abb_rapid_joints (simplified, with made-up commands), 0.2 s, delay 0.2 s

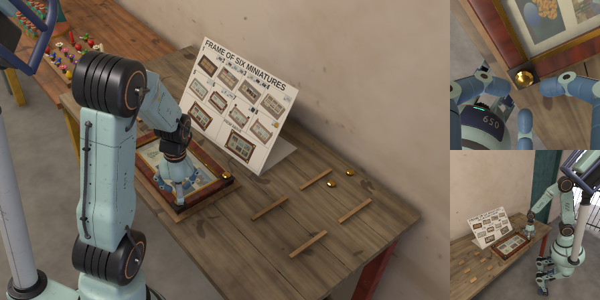R joints -4 1 137 -1 33 89, 288 21 83, 0 0 -100, 9 -100 0, 36, tips 0 -26 133, 23 13 132, -23 13 133. Torso joints 220. Base. Camera -453 -441 1075, 67 29 -69, 41 -91 1
MoveAbsJ [-3.8,0.6,136.8,-1.2,32.6,89.4], v10, fine, tool0;
g_MoveTo 36.1;
Set_thumb [0.0,-25.7,133.0];
Set_index [22.8,12.7,132.1];
Set_middle [-22.8,13.4,133.0];
Set_torso [220.1];
Set_base [0.0,0.0,0.0];

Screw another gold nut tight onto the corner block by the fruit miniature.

MoveAbsJ [-3.6,1.3,136.1,-1.0,32.8,89.0], v150, fine, tool0;
g_MoveTo 36.2;
Set_thumb [0.0,-25.6,133.0];
Set_index [22.9,12.9,132.2];
Set_middle [-22.7,13.3,133.1];
Set_base [26.5,-3.0,1.8];
